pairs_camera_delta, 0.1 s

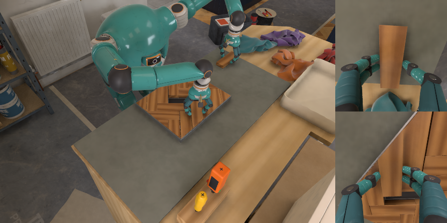R 129 -3 1046, -1 65 76, -100 0 -1, 45, tips 0 -31 145, 12 31 147, -12 31 147. L 340 -305 1336, -1 66 76, -72 -53 45, 49, tips 0 34 146, 12 -32 147, -12 -32 147. Base. Camera 841, 1 -66 -76

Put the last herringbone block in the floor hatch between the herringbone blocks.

R: position x=+0 y=+0 z=+0 grip=+3 thumb thumb_x=+0 thumb_y=-2 thumb_z=+0 index index_x=+0 index_y=+3 index_z=+0 middle middle_x=+0 middle_y=+3 middle_z=+0 | L: position x=+0 y=+0 z=+0 grip=-6 thumb thumb_x=+0 thumb_y=-3 thumb_z=+0 index index_x=+0 index_y=+3 index_z=+0 middle middle_x=+0 middle_y=+3 middle_z=+0 | base forward=+0 left=+0 turn_left=+0.0
